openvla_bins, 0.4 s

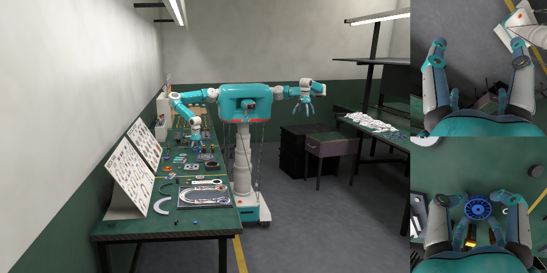R -67 95 2065, 2 96 30, 47 -27 84, 56, tips 0 -34 123, 35 0 123, 0 35 123, -34 0 123. L 705 -168 1994, 2 95 30, -100 4 -4, 126, tips 0 73 123, 73 0 123, 0 -73 123, -73 0 123. Base. Camera 1516, -2 -96 -30

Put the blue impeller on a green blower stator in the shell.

128 128 128 128 128 128 80 128 133 128 125 128 128 128 124 128 132 128 128 128 128 128 128 128 128 255 128 128 128 128 128 128 128 128 128 128 128 128 128 128 128
